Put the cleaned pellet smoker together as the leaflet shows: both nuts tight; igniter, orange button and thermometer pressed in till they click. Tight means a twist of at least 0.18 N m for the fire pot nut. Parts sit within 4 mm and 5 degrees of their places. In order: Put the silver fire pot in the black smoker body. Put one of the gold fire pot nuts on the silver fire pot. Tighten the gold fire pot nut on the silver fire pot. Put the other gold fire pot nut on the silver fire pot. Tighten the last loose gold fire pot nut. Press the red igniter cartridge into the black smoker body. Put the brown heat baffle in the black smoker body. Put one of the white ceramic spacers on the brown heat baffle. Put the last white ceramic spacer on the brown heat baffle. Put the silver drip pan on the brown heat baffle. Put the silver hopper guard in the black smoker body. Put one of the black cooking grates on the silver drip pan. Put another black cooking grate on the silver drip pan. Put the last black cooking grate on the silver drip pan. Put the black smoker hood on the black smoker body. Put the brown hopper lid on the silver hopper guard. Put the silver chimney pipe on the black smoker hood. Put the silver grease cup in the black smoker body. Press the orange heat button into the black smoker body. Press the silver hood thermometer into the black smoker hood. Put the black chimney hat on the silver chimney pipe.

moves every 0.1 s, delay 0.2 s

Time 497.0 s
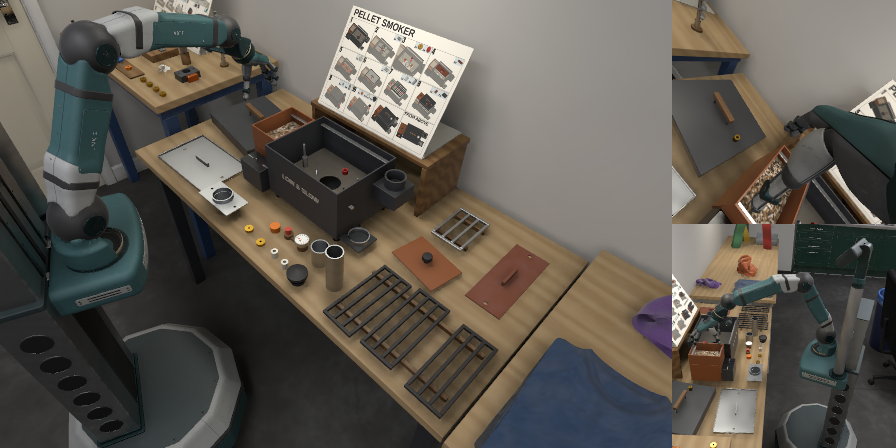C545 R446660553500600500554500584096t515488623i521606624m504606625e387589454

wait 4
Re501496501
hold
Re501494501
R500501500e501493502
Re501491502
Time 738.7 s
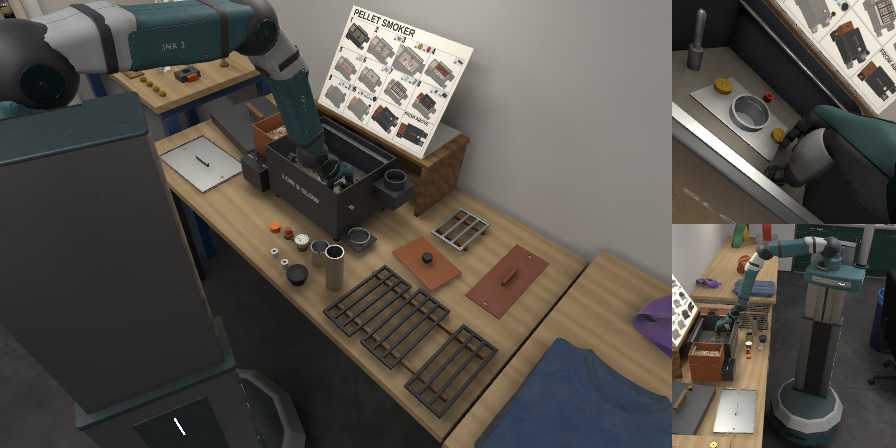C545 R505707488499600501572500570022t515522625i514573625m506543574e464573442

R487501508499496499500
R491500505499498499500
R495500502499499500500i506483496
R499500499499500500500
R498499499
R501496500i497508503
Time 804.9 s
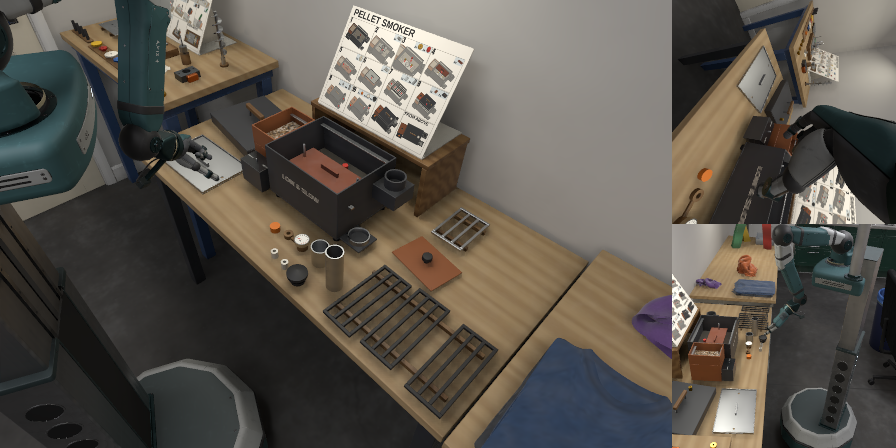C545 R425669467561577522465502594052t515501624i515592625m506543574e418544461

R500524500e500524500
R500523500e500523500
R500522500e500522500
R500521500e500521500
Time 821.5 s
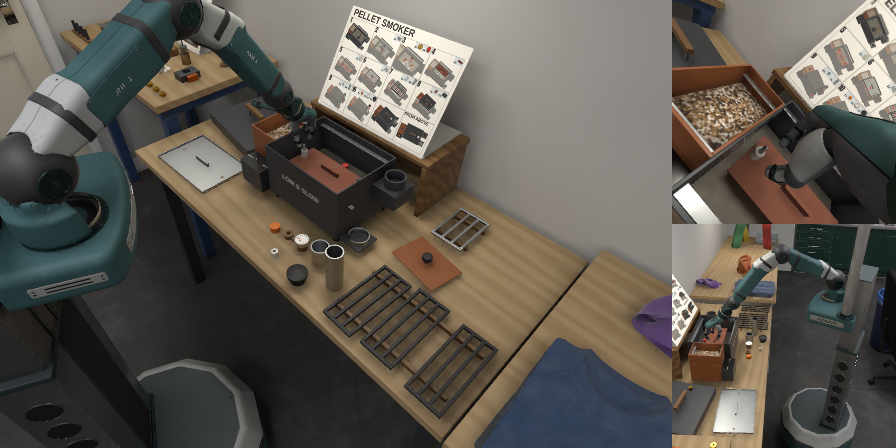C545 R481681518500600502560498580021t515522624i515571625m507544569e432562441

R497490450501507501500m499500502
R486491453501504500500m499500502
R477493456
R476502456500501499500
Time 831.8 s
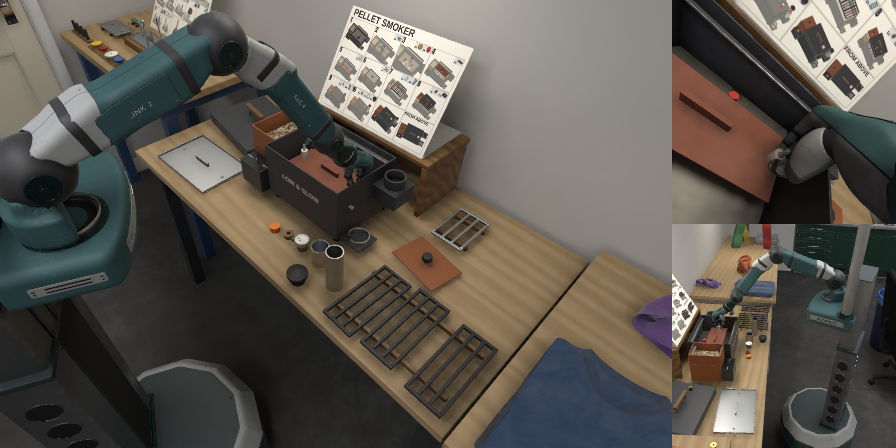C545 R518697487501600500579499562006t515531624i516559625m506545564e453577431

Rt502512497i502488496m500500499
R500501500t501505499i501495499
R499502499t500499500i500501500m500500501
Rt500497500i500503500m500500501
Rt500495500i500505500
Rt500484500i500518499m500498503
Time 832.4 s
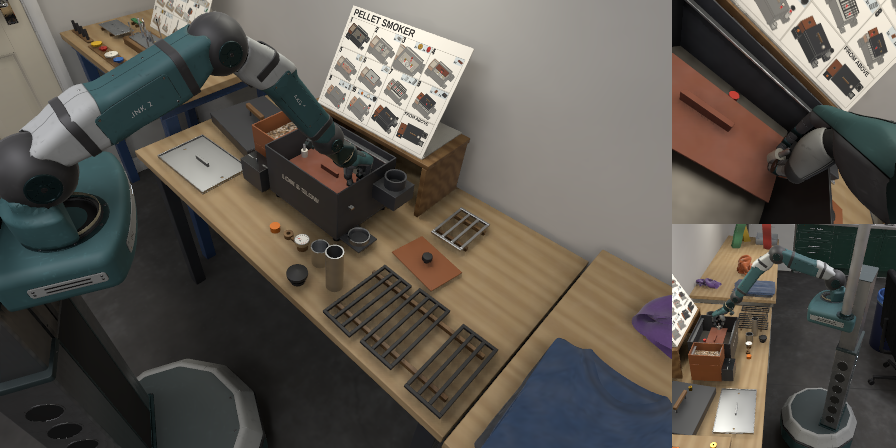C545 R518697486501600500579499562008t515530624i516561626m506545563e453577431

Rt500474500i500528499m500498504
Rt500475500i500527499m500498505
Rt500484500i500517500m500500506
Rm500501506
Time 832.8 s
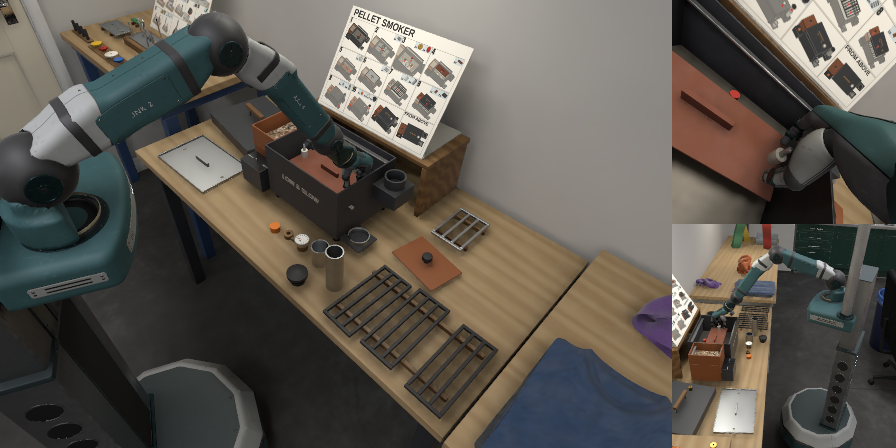C545 R518697486501600500579499562043t515507625i516587625m506543568e453577431

hold
hold
Rm500500501
hold
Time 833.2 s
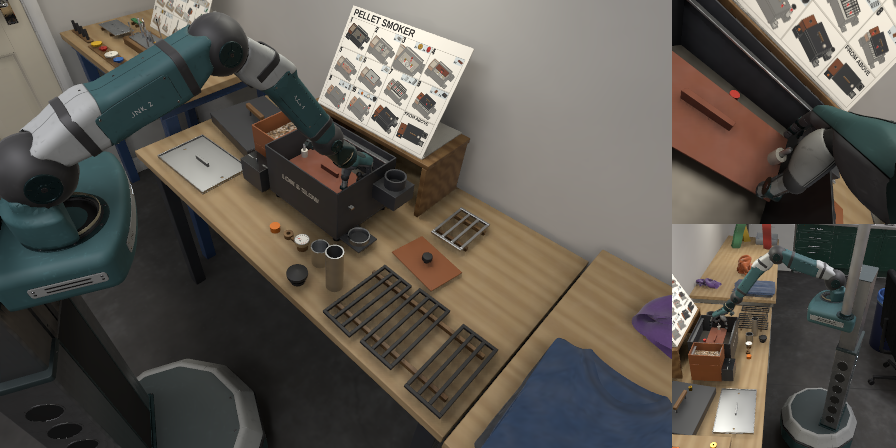C545 R518697486501600500579499562054t515500625i515594625m506543574e453577431

R500498500
R497484502500499500500
R493469505499497499500
R482464512499493497500
R469469519499488494500
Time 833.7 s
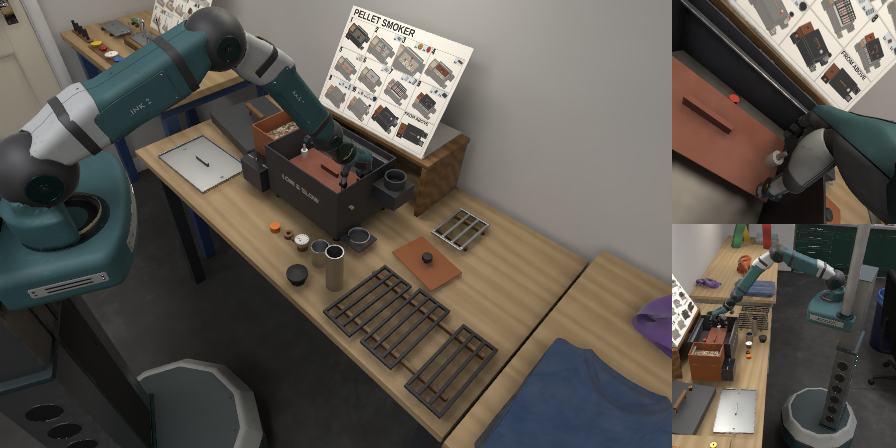C545 R516691487502600500577499563053t515500625i515594625m506543574e450571431

R461479523499485493500
R459489525498484492500
R458495525498483492500
R458496525498483492500
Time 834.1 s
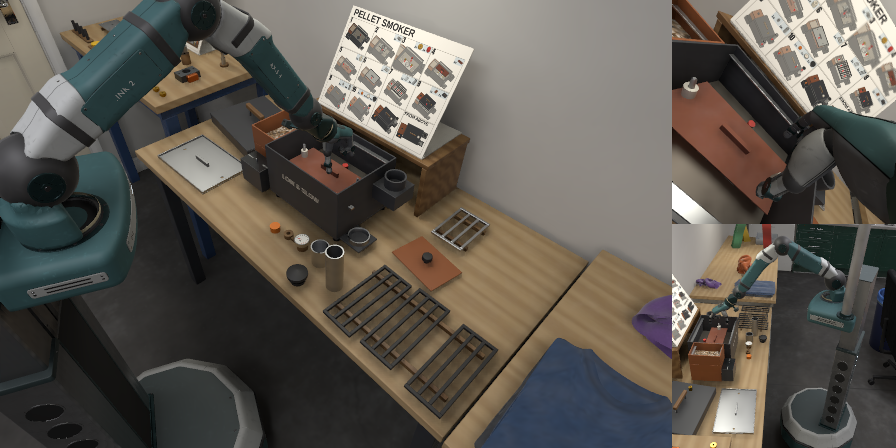C545 R502681497512599499562493578053t515500625i515594625m506543574e441561433

R457494525499484492500
R458492524499484492500
R458490524498484492500
R458490525498483492500
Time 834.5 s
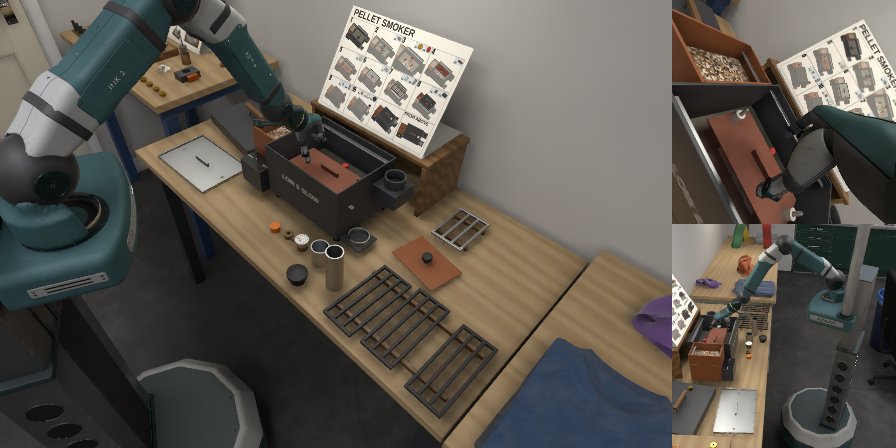C545 R486679506523597501542489590053t515500625i515594625m506543574e435559437

R458490525498484492500
R458491524499484492500
R457494523499484492500
R456497522499484492500
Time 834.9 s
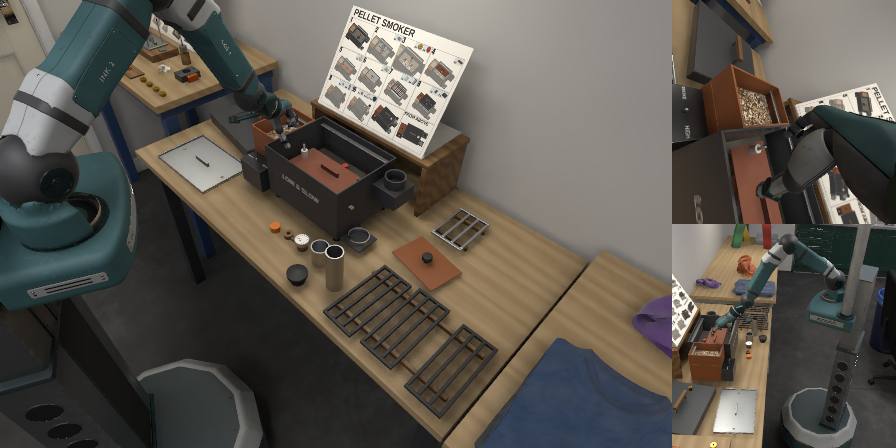C545 R467674518536593507513488598053t515500625i515594625m506543574e423554442

R455502522500484491500
R453506521500483491500
R452511520500484492500
R451516519501484492500
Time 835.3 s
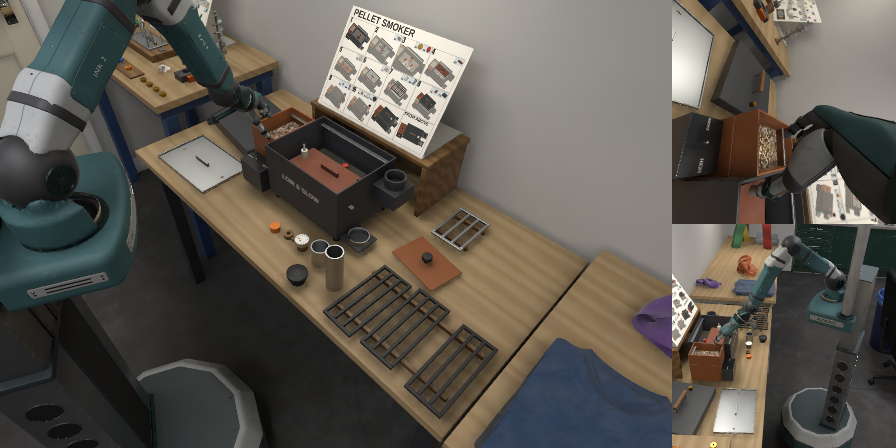C545 R451674527544588515490489599053t515500625i515594625m506543574e417554445

R451520518501484492500
R451523517502485492500
R452525515502486493500
R453527515501487494500
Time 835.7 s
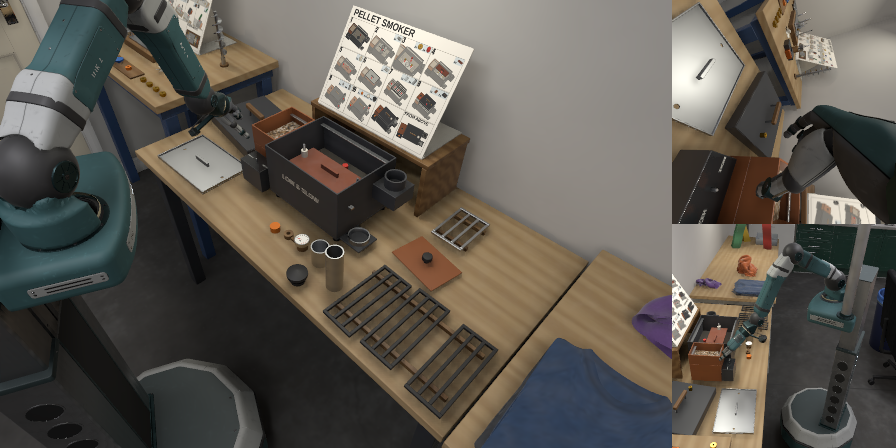C545 R428682536551581528463491592053t515500625i515594625m506543574e406563454

R454528516501487494500
R455529516501487494500
R456530516501488495500
R457530516501489495500
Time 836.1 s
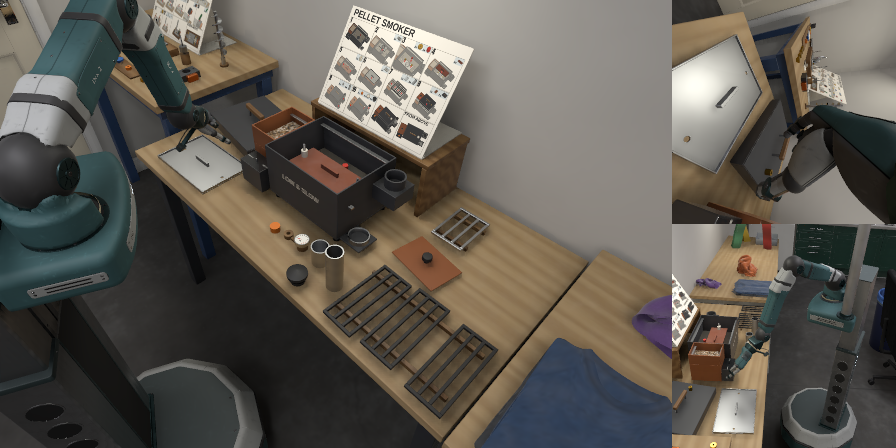C545 R411693543552576538447494584053t515500625i515594625m506543574e399571460

R460531515501489495500
R464531513501491496500
R473527509501494498500
R484521505500496499500
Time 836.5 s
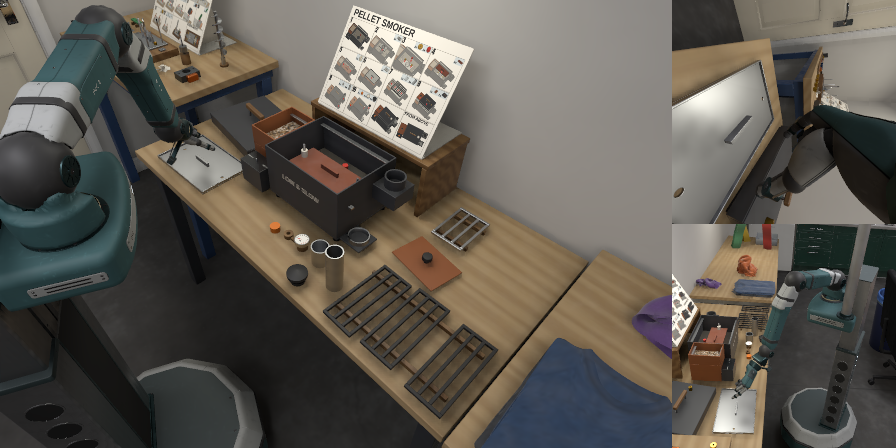C545 R394706550551572547433498574053t515500625i515594625m506543574e390586465

R492512502500498499500
hold
hold
hold
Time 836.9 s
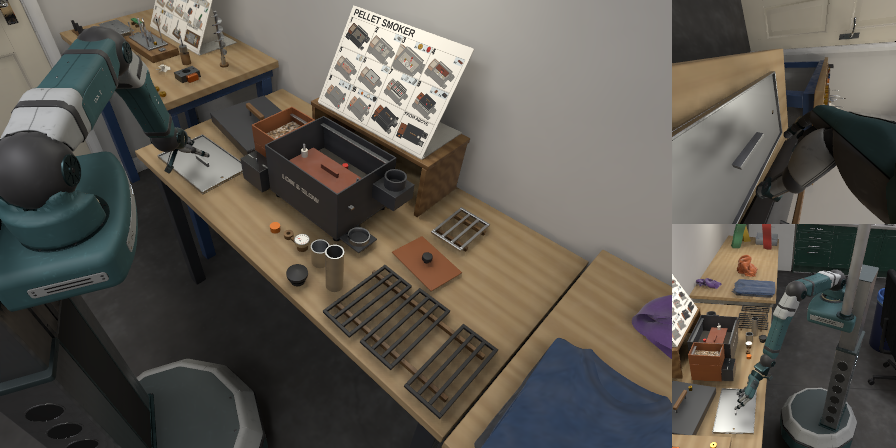C545 R388714553550571550429500571053t515500625i515594625m506543574e386596466

hold
R500500500
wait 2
R501511502501500499500
R502521504501499499500
R501523504501499499500
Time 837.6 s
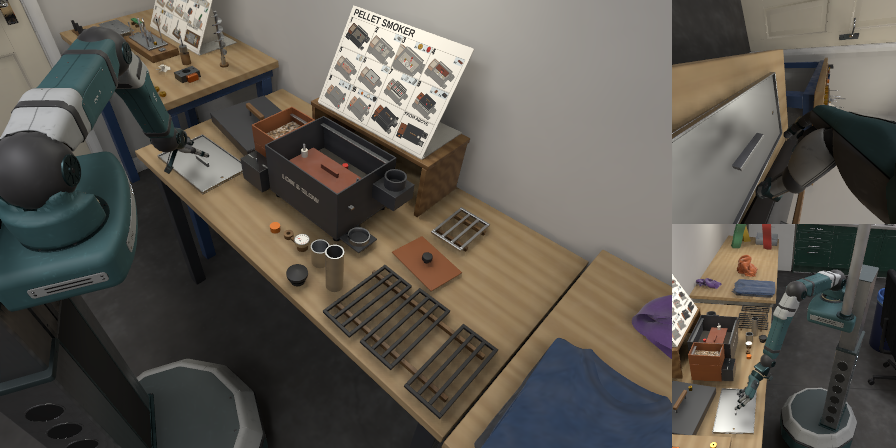C545 R388714553550571550429500571053t515500625i515594625m506543574e386596466

R500519502
R500516501
R500512500
R500507499
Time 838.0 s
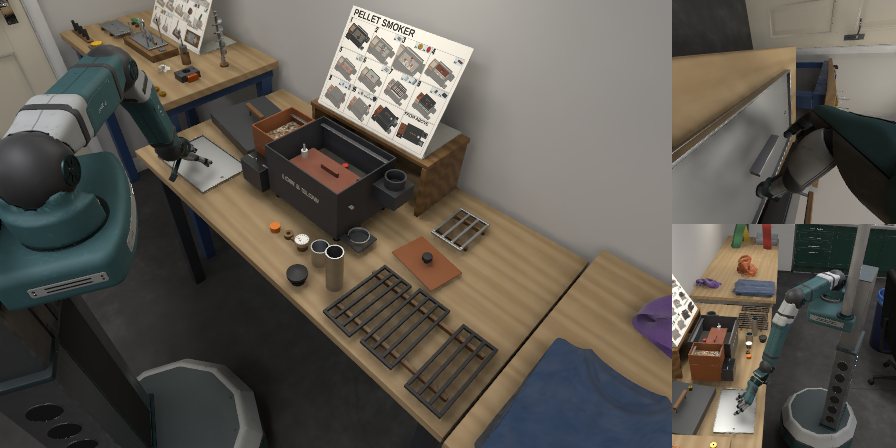C545 R389723554551569551429500570053t515500625i515594625m506543574e386606467

hold
R499500500
hold
R500500500t500504500i500495500
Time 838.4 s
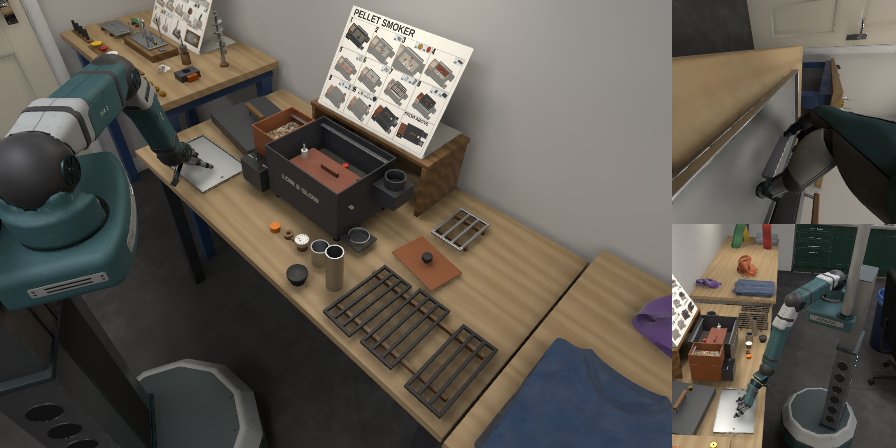C545 R389726554551569551429500570053t515500625i515594625m506543574e386610467

hold
Rt500504500i500495500
Rt500504500i500495500
Rt500504500i500495500
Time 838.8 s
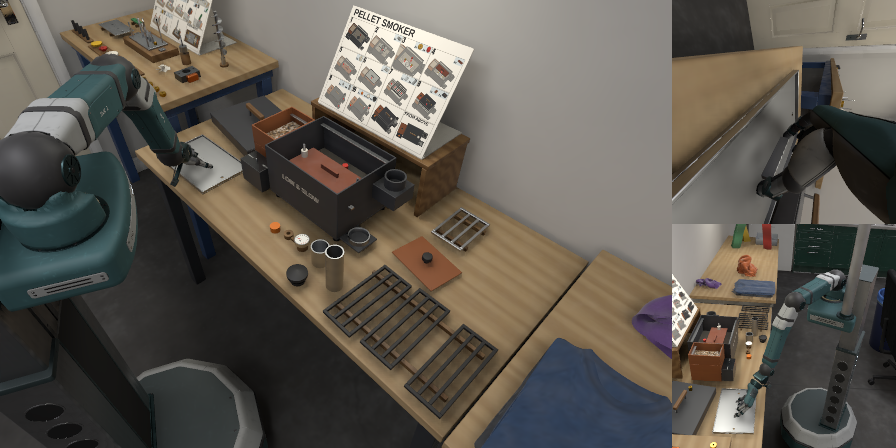C545 R389726554551569551429500570048t515503625i516589625m506543574e386610467

Rt500499500i499500500
Rt500510500i500490500m500500499
Rt501522498i502478498m500500497
Rt502532496i503469495
Rm500500497
R500499500t501532495i502468494m500500497
R500494500m500500497
R500487499m500500497
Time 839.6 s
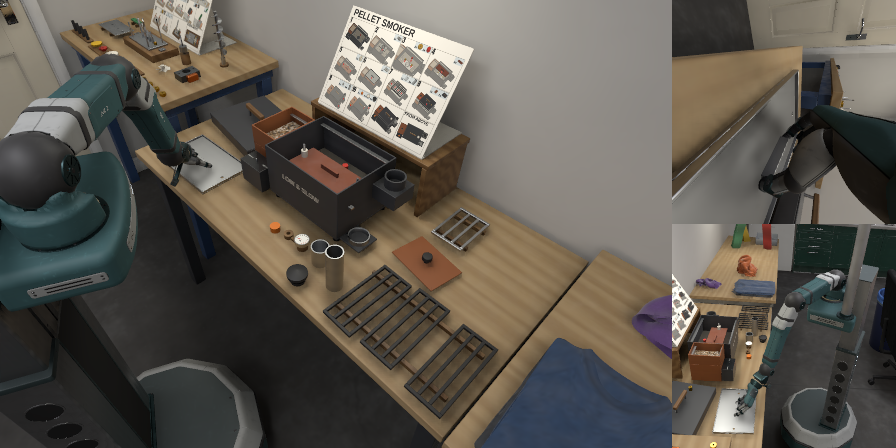C545 R389726554551569551429500570043t516507624i516585625m506543570e386610467

R499482498t501532495m500500497
R498481496
R497481495t500532495m500500497
R497483494500499500500
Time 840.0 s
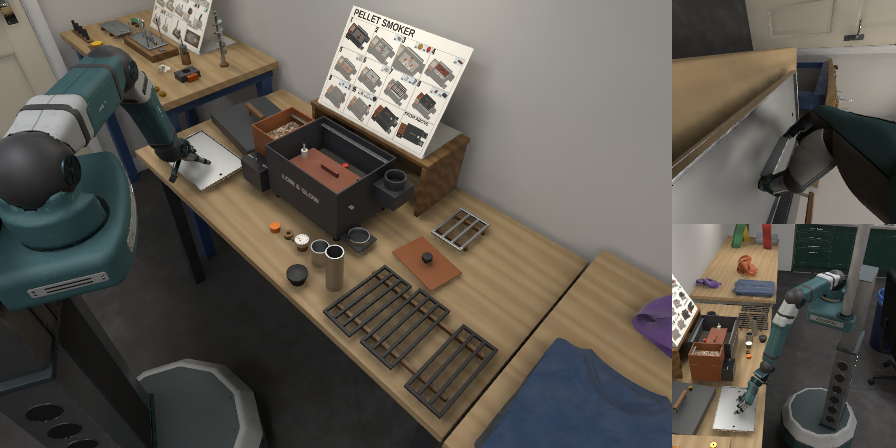C545 R388721553550569551429500570043t517507625i515585625m506543566e386603467

R499489496
Rt499532495m500501498
hold
hold
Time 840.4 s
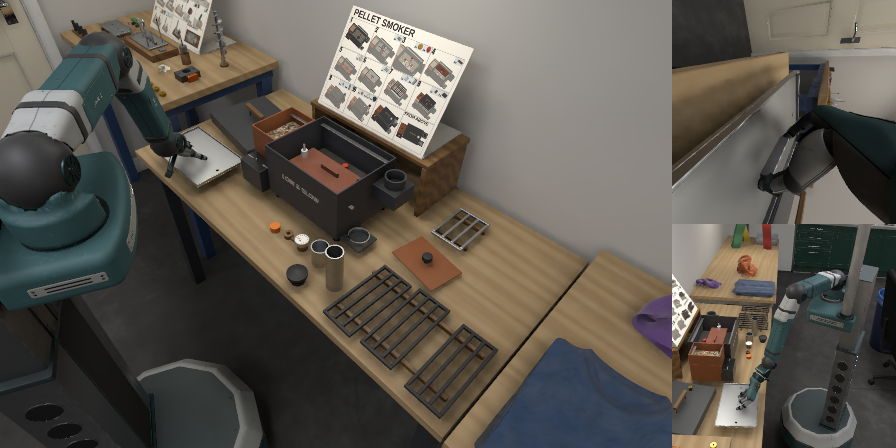C545 R387716552550569552428500570043t517507625i515585625m506543564e385599467

R500498499
hold
hold
hold
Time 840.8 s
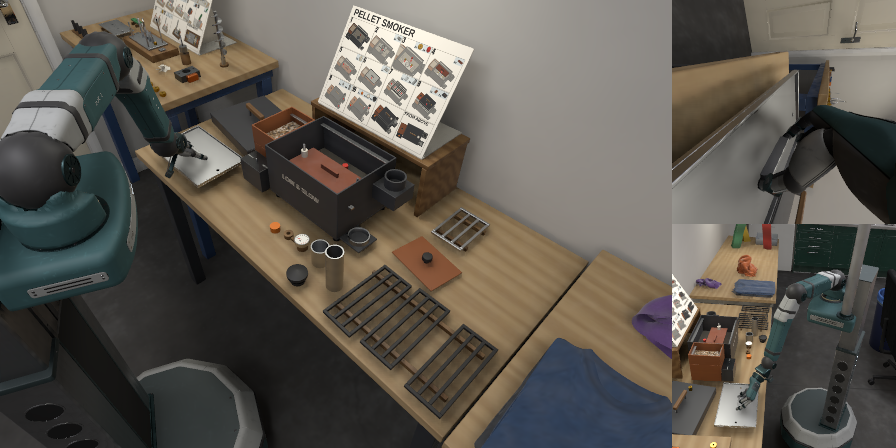C545 R388717552550569552428500570043t517507625i515585625m506544563e385599467

hold
hold
R500497499
Rt498532495i503468494m500501500
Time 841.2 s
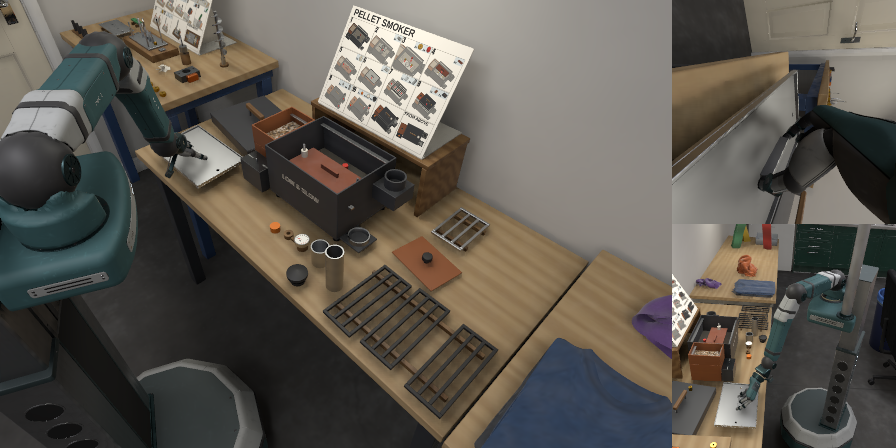C545 R388717552550569552428500570043t517507625i515585625m506544563e385599467

hold
hold
R501482499
R501466498
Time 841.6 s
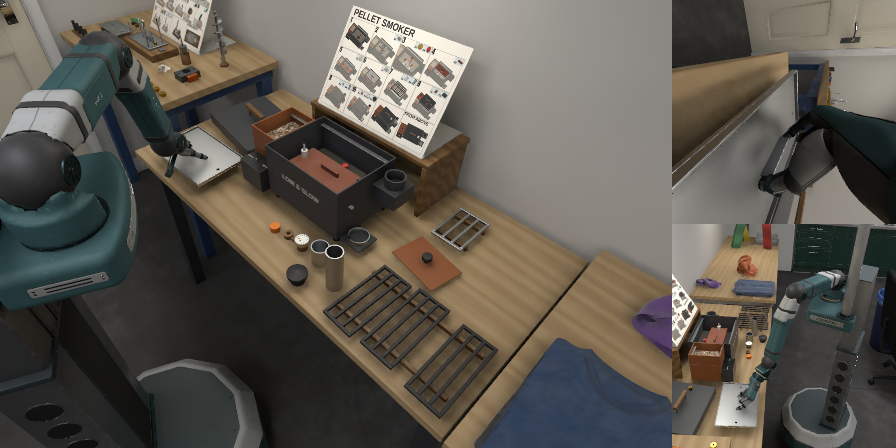C545 R388716552550569552428500570044t516507625i516585625m506545563e385598467

R501458492501500500500
R502461483
R504469473
R505478464
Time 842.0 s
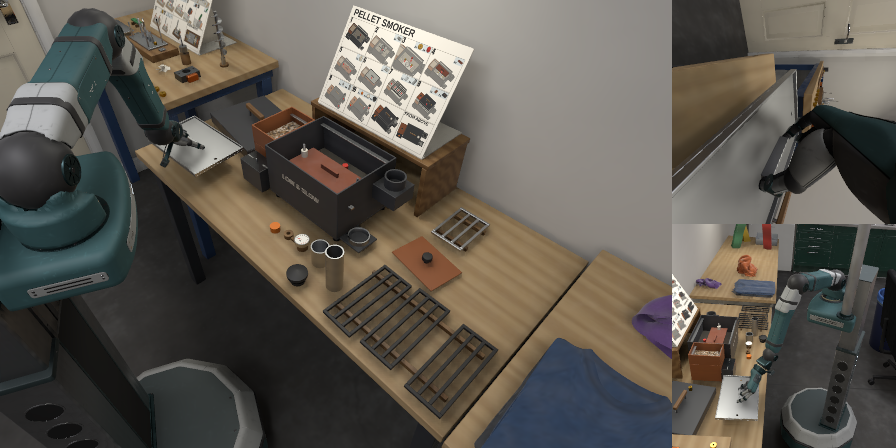C545 R388701548550569552428499570044t515507625i516585625m506545563e385583464

R506486458499501500500
R507491456
R507495456
R506498456
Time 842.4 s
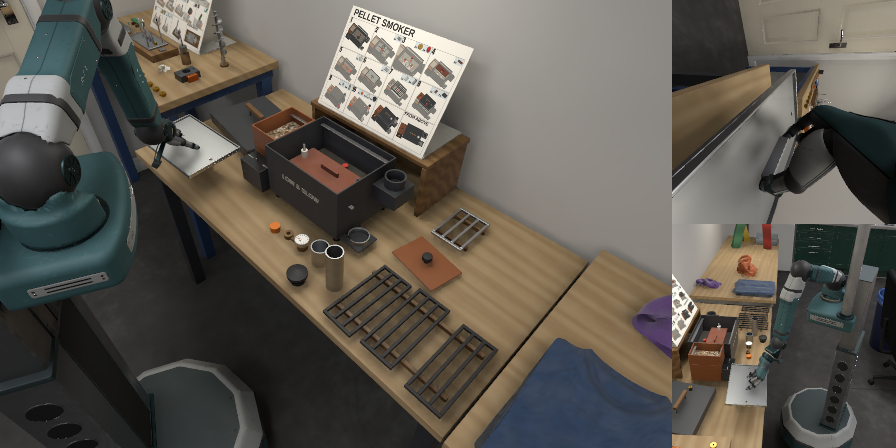C545 R389695531550569551429500570044t515507625i516585625m506545563e386571460

R506503456500501500500
R506506457
R506509457
R507511458500501500500
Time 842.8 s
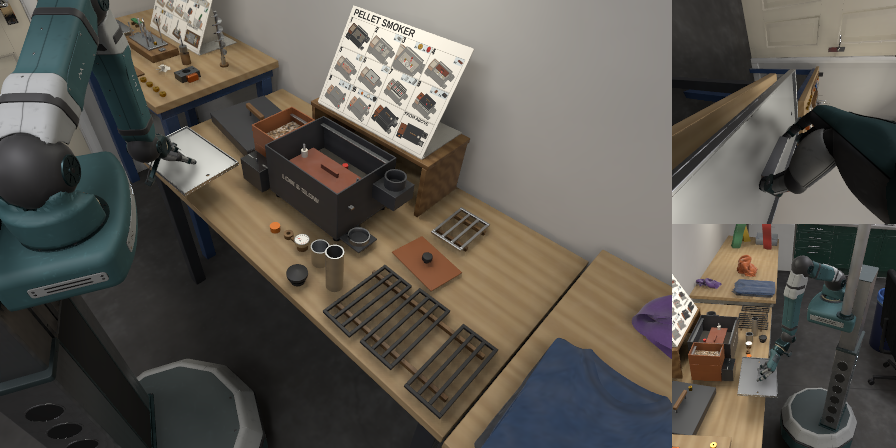C545 R391696512551569551429500571044t515507625i516585625m506545563e387569459

R507512459
R506512460500501500500
R506509467
R505507477500501499500
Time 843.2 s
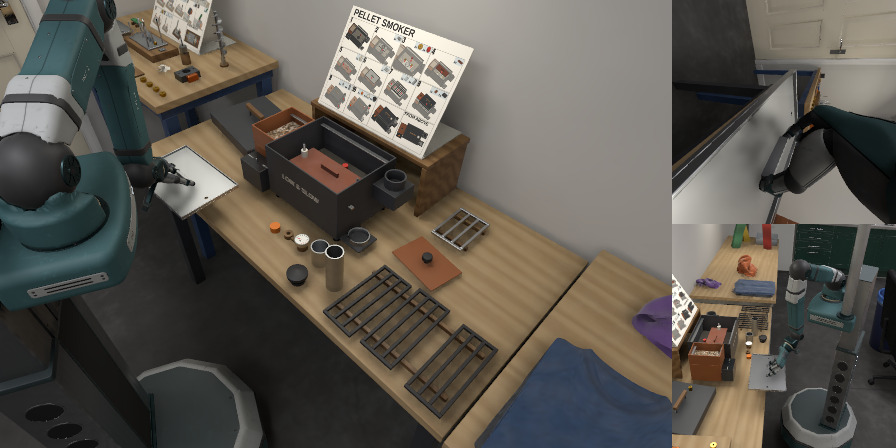C545 R393700496552569551430500572044t515507625i516585625m506545563e388573461

R503503488
R501500495
hold
hold
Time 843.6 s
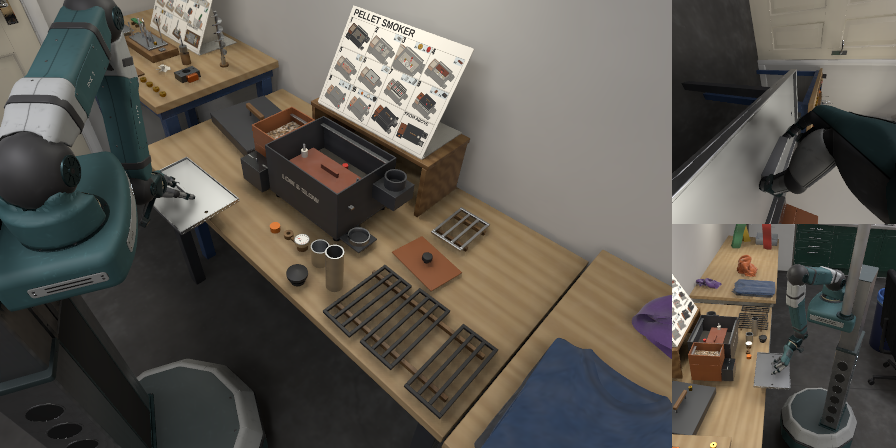C545 R394703488552569550431500572044t515507625i516585625m506545563e389578463

hold
hold
R500497500
R500493500e500493500
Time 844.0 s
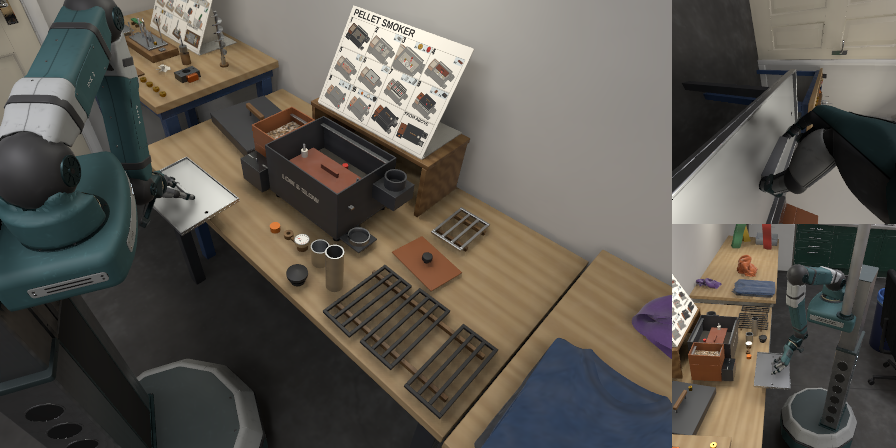C545 R394703488552569550431500572044t515507625i516585625m506545563e389578463

R500486499e500486500
R500480499e500480500
R500476499e500476499
R500471499t501532495e500471497
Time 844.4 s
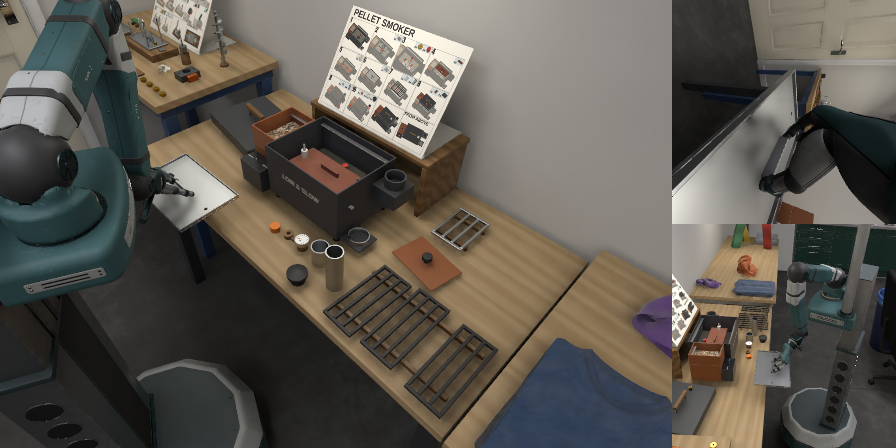C545 R395698488552569550431500572044t515507625i516585625m506545563e389573463

R500475499e500475498
R500479499e500479500
R500478500e500478500
R500477500e500477499
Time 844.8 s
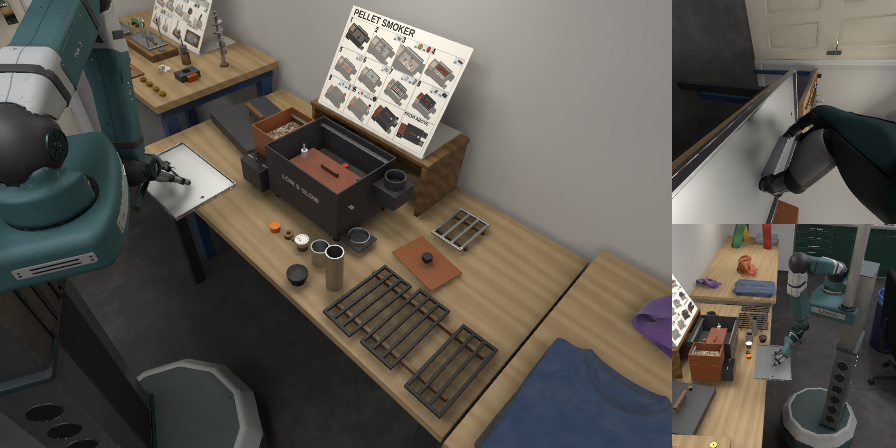C545 R395688488552569550431500572044t515507625i516585625m506545563e389562462

R500479499e500479499
R500481499e500481500
R500480499e500481500
R500480499e500480500
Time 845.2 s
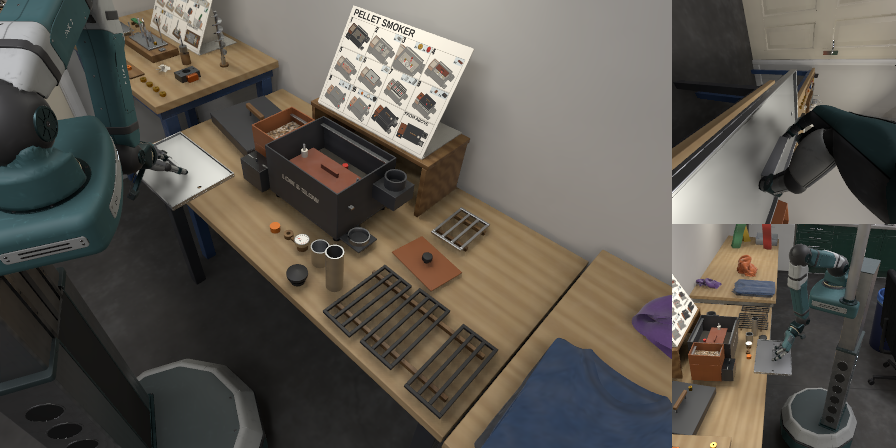C545 R395679488552569550431500572044t515507625i516585625m506545563e389554462

R500479499e500479500
R500478499e500478500
R500477500e500477500
R500480500e500480500
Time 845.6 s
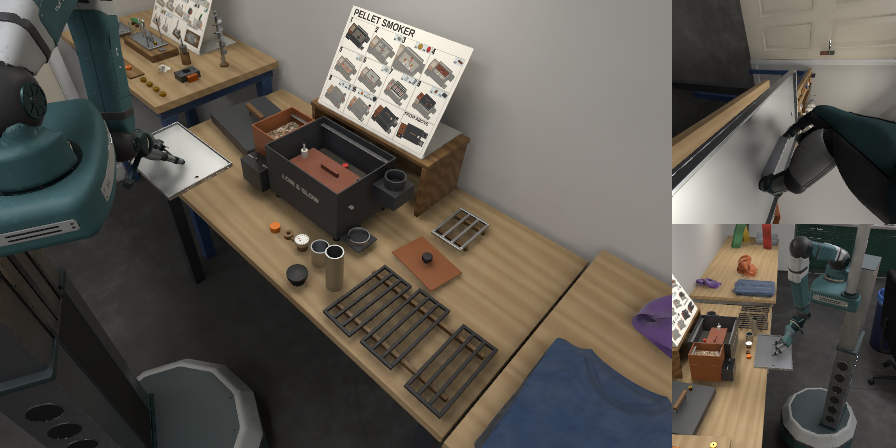C545 R395672488552569550431500572044t515507625i516585625m506545563e389547462

R500485499e500485501
R500491499e500492502
hold
hold
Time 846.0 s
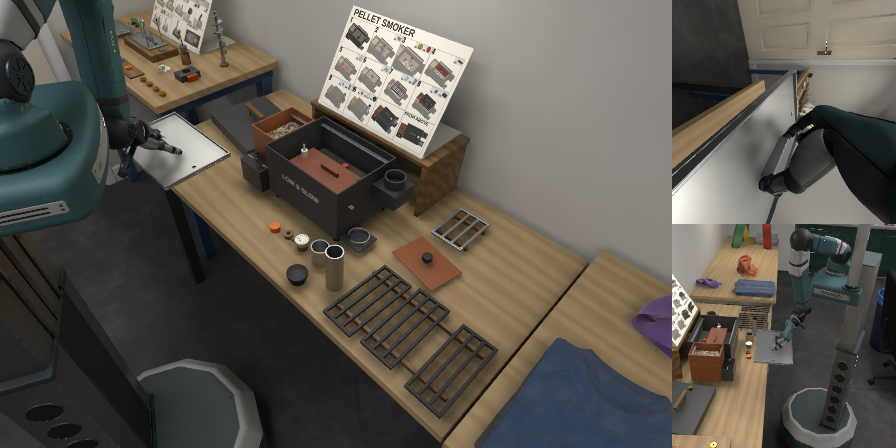C545 R395664488552569550431500572044t515507625i516585625m506545563e389539463

hold
hold
hold
B504500496
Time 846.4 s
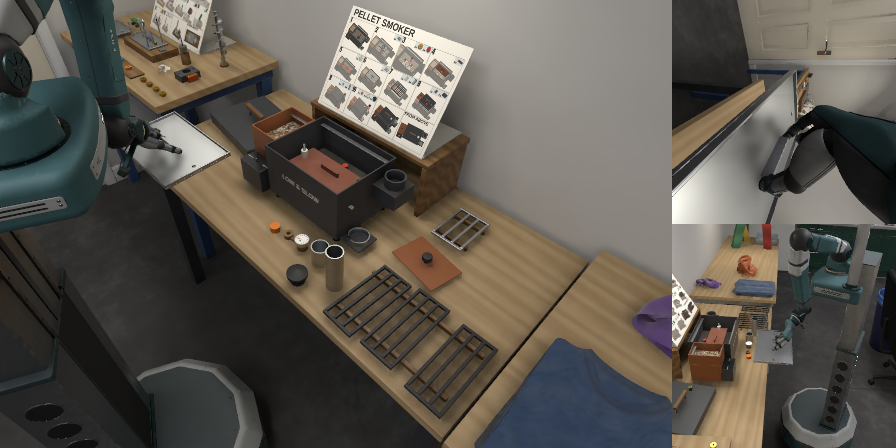C545 R395664488552569550431500572044t515507625i516585625m506545563e389539463

B515500484
B531499468
B544498454
R505499500 B552498447
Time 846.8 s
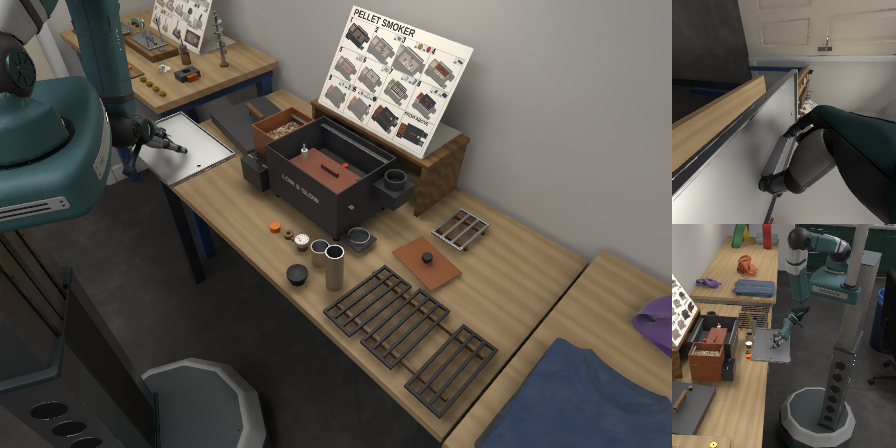C545 R401664489554569548433500574044t516507625i516585625m506545563e393539464

B554497445
B551498448
B542498458
B529499471
